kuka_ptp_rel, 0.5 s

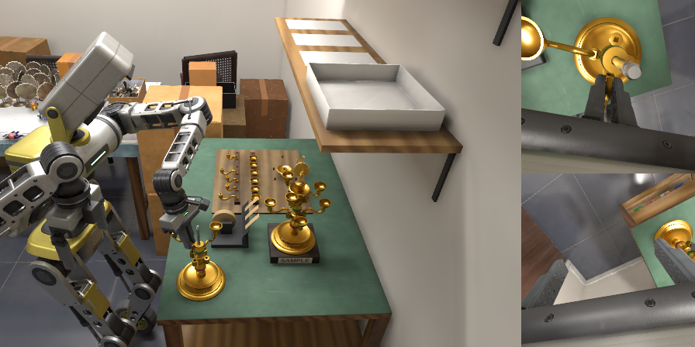R joints 156 73 -114 118 -54 115 -131, 280 -319 348, 0 0 -100, 0 100 0, 110. L joints 106 1 -102 94 -90 74 79, 410 -86 149, 25 -6 -97, -25 -97 0, 9. Torso joints 428. Base. Camera 735 -818 966, -14 80 -58, 98 21 5

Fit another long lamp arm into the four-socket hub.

L: PTP_REL {A1 -1.03, A2 -0.24, A3 -0.98, A4 -0.04, A5 -1.13, A6 -0.93, A7 0.44}
L: GRIP(0.4)
